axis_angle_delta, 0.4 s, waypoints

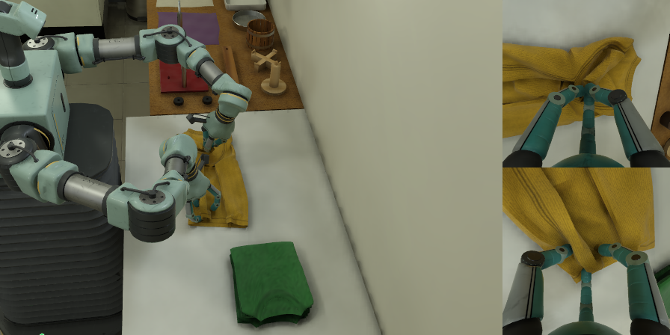R 467 -170 822, 26 -1 -97, 48 -87 13, 43, tips 0 -30 147, 26 15 147, -26 15 147. L 503 45 865, -28 21 -93, -46 83 33, 0, tips 0 6 147, 2 -7 148, -8 1 146. Base. Camera 380 -1160 1995, 15 69 -71, 99 -15 6

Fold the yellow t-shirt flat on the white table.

right position: 0.0 0.0 -0.1; rotation: 0.42 0.26 -0.87 0.5; gripper: 4.5; thumb: 0.0 0.0 -0.1; index: 0.0 0.0 0.0; middle: -0.3 0.0 0.0
left position: 0.3 -0.8 -1.3; rotation: 0.90 0.03 0.42 6.7; gripper: 5.7; thumb: 0.0 -3.6 -2.9; index: -3.8 2.9 -4.7; middle: 4.1 1.8 -4.3
base: 0.0 0.0 0.0
